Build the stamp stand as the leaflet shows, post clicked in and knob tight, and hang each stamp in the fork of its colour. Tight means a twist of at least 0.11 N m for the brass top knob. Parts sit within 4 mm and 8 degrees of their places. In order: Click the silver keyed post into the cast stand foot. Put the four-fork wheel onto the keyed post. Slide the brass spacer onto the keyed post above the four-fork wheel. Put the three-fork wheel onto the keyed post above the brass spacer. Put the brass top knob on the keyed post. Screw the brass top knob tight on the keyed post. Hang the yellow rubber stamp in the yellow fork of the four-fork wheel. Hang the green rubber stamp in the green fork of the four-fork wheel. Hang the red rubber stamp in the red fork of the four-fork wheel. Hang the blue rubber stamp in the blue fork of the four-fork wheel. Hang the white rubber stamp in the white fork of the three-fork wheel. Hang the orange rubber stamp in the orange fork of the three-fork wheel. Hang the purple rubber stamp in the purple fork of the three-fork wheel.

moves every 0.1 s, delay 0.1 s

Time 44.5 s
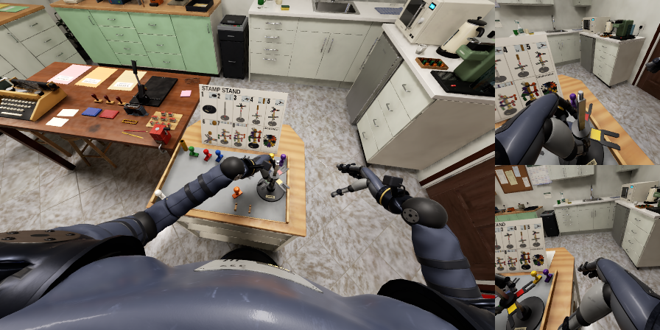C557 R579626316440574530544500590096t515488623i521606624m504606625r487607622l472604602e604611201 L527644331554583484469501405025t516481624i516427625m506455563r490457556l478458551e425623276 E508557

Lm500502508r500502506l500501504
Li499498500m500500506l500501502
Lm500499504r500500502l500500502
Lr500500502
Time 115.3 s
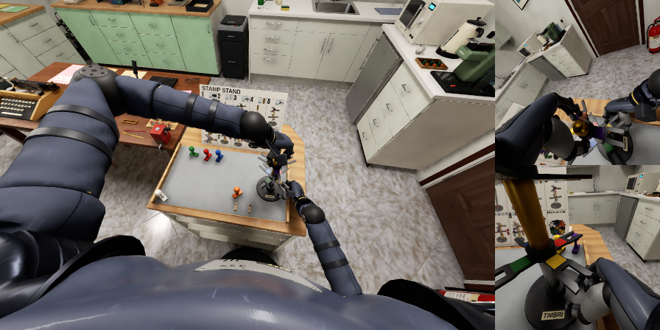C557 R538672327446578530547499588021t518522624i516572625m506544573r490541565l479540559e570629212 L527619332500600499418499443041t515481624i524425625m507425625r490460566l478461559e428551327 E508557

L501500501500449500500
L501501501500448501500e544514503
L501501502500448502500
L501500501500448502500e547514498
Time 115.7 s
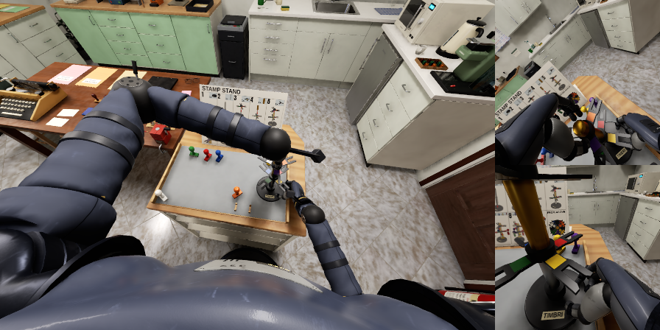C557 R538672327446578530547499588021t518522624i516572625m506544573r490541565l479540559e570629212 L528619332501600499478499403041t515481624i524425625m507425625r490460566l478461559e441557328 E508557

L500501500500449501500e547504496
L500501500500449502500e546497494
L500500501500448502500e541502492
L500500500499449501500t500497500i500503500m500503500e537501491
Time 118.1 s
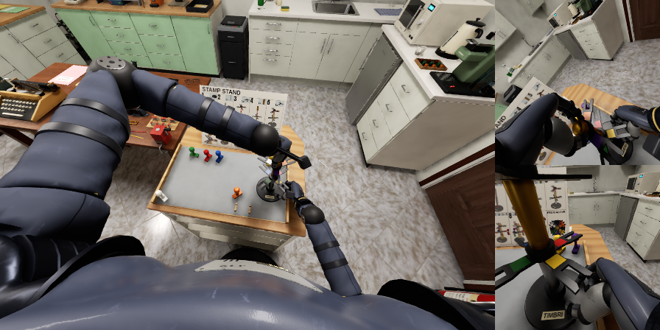C557 R538673327446578530547499588021t518522624i516572625m506544573r490541565l479540559e570629212 L528620331499600499441499419021t516472624i524437625m506435625r491460559l479459553e438547328 E508557

L499501502500539499500
L499501502499535500500t498489497i499506498m500507497r499499498l500499499
L500501503499531500500
L500501503499527499500
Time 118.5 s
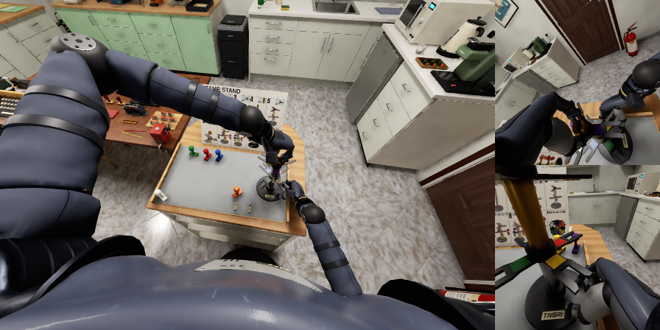C557 R537671327446578530547499588021t518522624i516572625m506544573r490541565l479540559e570629212 L527618331499600500404499473021t516472624i524437625m506435625r490459557l478458552e431538327 E508557

L500501503499525499500r500498499e495521502
L500501503499526500500e489541502
Re499499500 L500500503499532500500e494556501
L501500503499537499500e504559499
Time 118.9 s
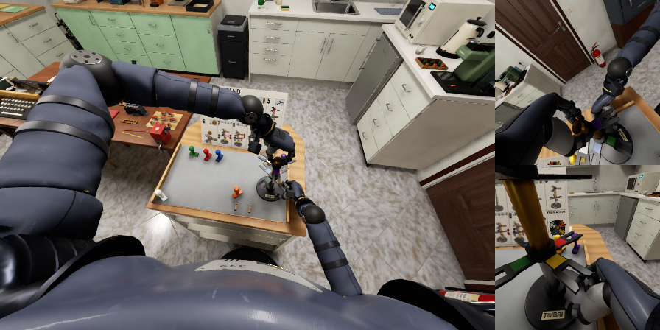C557 R538672327446578530547499588021t518522624i516572625m506544573r490541565l479540559e570629212 L528618331499600500400499507021t515472624i524437625m507435625r490457556l478458551e429544327 E508557

L501501503499538499500
L501501502499534500500
L501500502499526500500
L501500502499514500500
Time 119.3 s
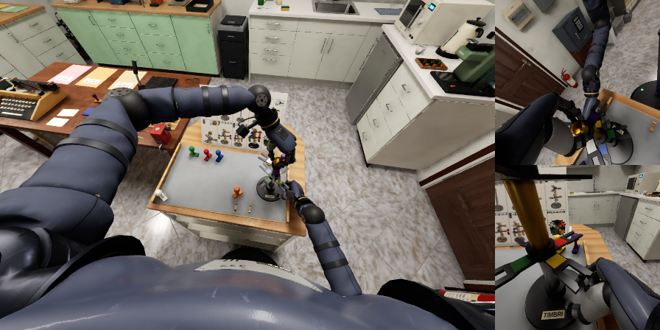C557 R538672327446578530547499588021t518522624i516573625m506544573r490541565l479540559e570629212 L527619331500600500420500560021t516472624i524437625m507435625r490457556l478458551e434562327 E508557

L501500502499506500500t499494498i500502499m500503499
Lt500499500i500499500m500501500
Lt500502500i500499500m500499500
Lt500503500i500498500m500497500
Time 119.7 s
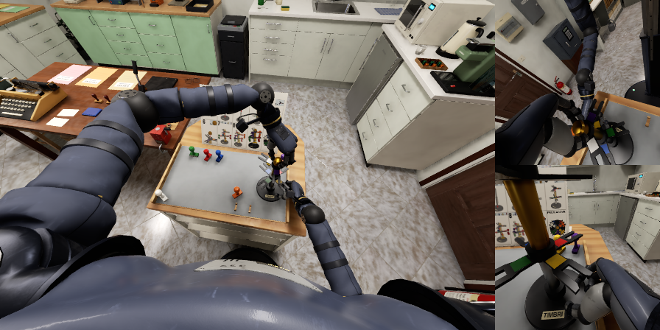C557 R538672327446578530547499588021t518522624i516573625m506544573r490541565l479540559e570629212 L527619332500600500426500567023t516473624i524436625m507434625r490457556l478458551e438563327 E508557

Lt499504500i500496500m500496500
Lt499507500i500490500m500492500r500501502l500501501
Lr500504504l501503503
Lr500501505l500502503
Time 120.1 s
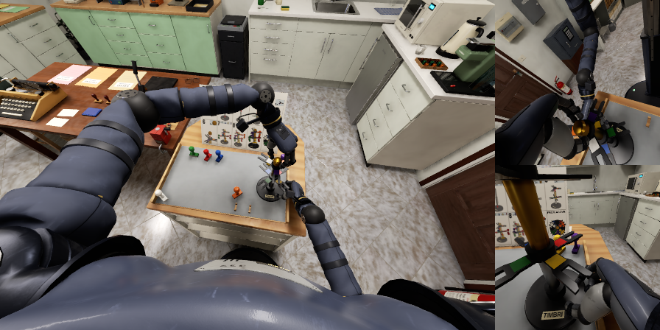C557 R537672327446578530547499588021t518522624i516572625m506544573r490541565l479540559e570629212 L528619332500600499426501567035t515479624i524429625m507428625r490457557l478458552e438563327 E508557

Lt500501500r500501503l501502505
Li499500500r500499505
L500501501500493500500l501501504
L500501501500481500500l500500502
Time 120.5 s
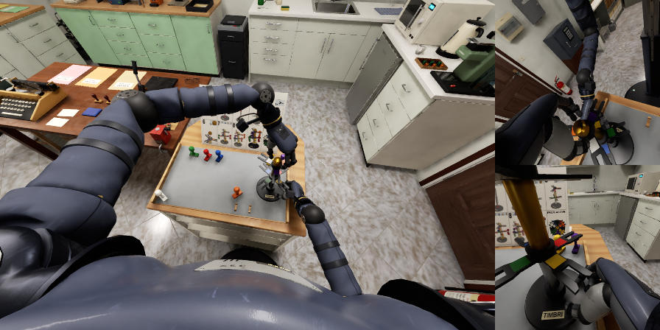C557 R537672327446578530547499588021t518522624i516572625m506544573r490541565l479540559e570629212 L528619332500600499425501566040t515481624i524425625m507425625r490459562l479461557e438563327 E508557

L499500501500470501500r500500502l500500502
L500500501500463500500e478480499
L500500500500461500500r500501501
L500500500500464500500r500501501
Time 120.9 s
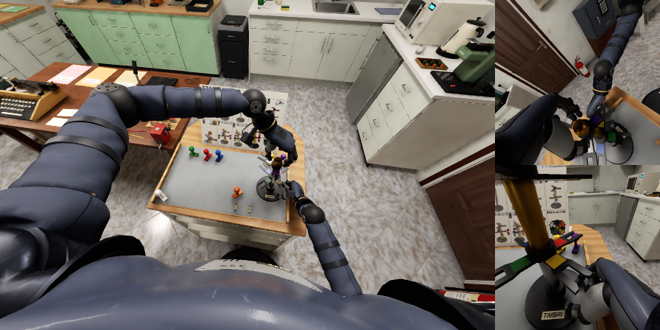C557 R538672327446578530547499588021t518522624i516572625m506544573r490541565l479540559e570629212 L528619332500600500403500526040t515481624i523425625m507425625r490459565l479461559e430559327 E508557

L501500500500467500500e495472500
L500501501500468500500
L500501500499468500500
L500501500499466500500
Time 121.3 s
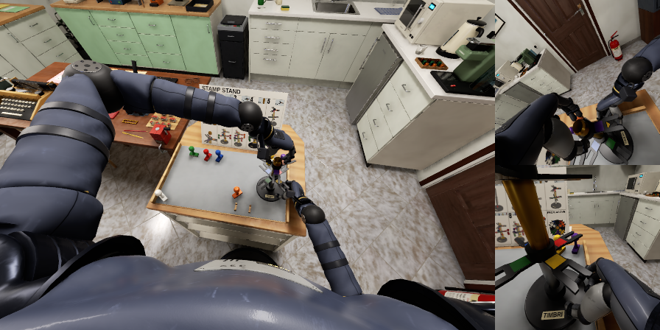C557 R537672327446578530547499588021t518522624i516572625m506544573r490541565l479540559e570629212 L527619332500600500402499478040t515481624i523426625m507425625r490460566l479461560e427548327 E508557

L501500502500464500500
L501499502501459500500e516512503
L501500501500453500500
L501500501500450501500e538514504
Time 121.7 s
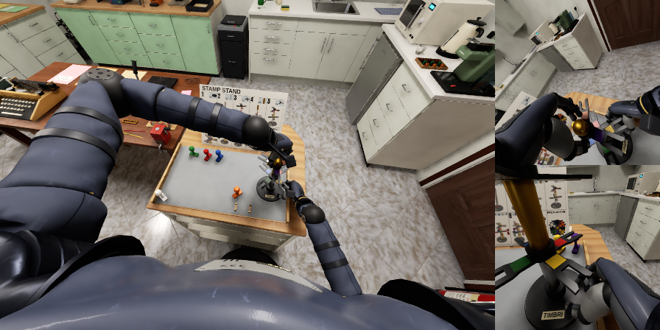C557 R538672327446578530547499588021t518522624i516572625m506544573r490541565l479540559e570629212 L527619332500600499429500429040t515481624i523426625m507425625r490460566l479461560e430552327 E508557

L501501501500449501500
L501501502500448501500e547511501
L501501501500448501500
L500501500500448502500e547505496
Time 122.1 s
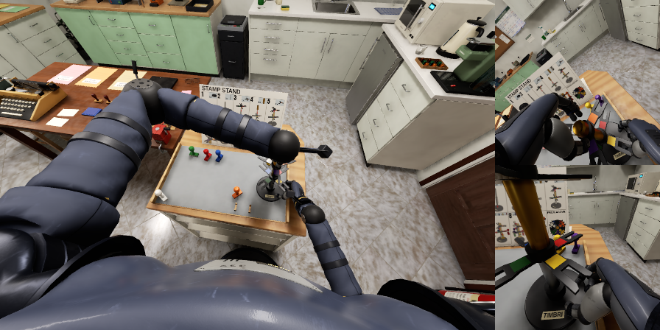C557 R538672327446578530547499588021t518522624i516572625m506544573r490541565l479540559e570629212 L528619332501600499487499401040t515481624i523425625m507425625r490460566l479461560e446558328 E508557

L500501500499449502500e546498494
L500500501500449502500e541502492
L500500500499449502500t500497500i500502500m500503500e537502491
L500500500499455501500t500495500i500505500m500505500e528491493
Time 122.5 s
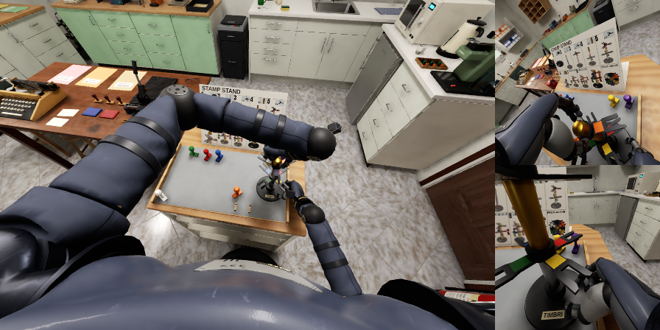C557 R537672327446578530547499588021t518522624i516572625m506544573r490541565l479540559e570629212 L527619332501600500559499419040t515481624i523426625m507425625r490460566l479461560e464560326 E508557

L500500501500464501500t500495500m500505500e521485495
L500500501500479500500t500496500i500504500m500505500
L500500500500492500500t500496500i500504500m500505500
L500500501t500496500i500504500m500505500
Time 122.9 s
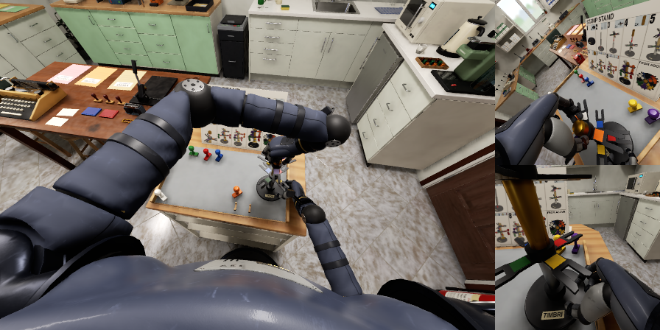C557 R537671327446578530547499588021t518522624i516572625m506544573r490541565l479540559e570629212 L527618332500600500592500460029t515475624i523431625m507432625r490460566l479461560e473555324 E508557

Lt500496500i500504500m500505500
L500501501499501500500t500501500i500505500m499500500
L500501501499510500500t500499500i501500500m500502499
L501501501500523500500t500494498i500501499m500504498e490500503
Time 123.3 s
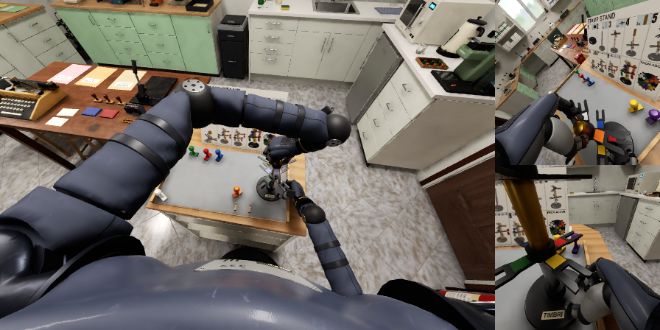C557 R538671327446578530547499588021t518522624i516572625m506544573r490541565l479540559e570629212 L527618332500600499591500459025t515475625i524435626m506434626r490460566l479461560e474556323 E508557

L500501501500536500500t500489497i499503499m500506498r500500497l500500497e482503505
L500501501500545500500t500493499i499502500m500504499l501500497
L500500501500549499500t499494499i500502500m500505499r500500497
L500500501500550499500t499492498i500503499r500500497l501499497
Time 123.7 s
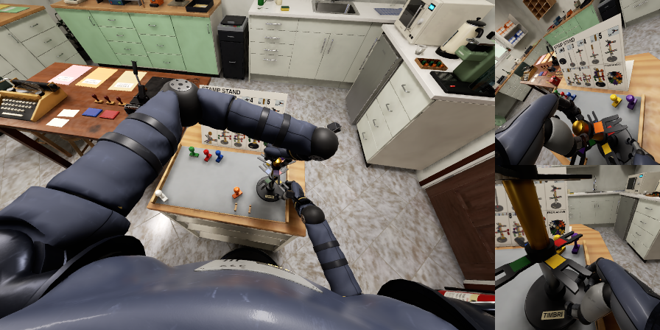C557 R537673327446578530547499588021t518522624i516572625m506544573r490541565l479540559e570629212 L528620332500600500555500417022t516473624i523435625m506435625r490460563l479461557e467556326 E508557

L500501501500550500500t499490498m500506498
L500501501500550500500t499489497i499503499r500500497
L499501501499550500500t499488497i499504499m499506498r500500497l500500498
L499501501499550499500t499487497m499507498l500500498
